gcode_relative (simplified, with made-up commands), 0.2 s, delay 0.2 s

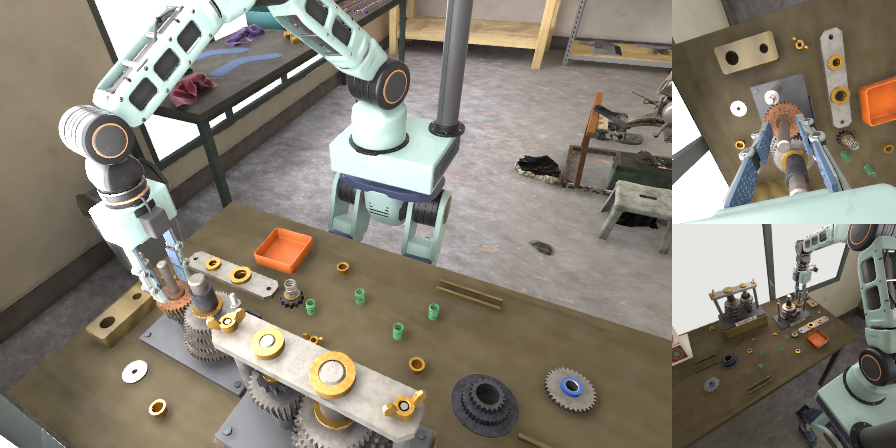R 602 -129 142, 0 0 -100, -100 -1 0, 42. Base. Camera 855 392 649, -64 -42 -64, -50 87 -7

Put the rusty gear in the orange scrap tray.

G91 G1 X-0.1 Y0.0 Z-1.0
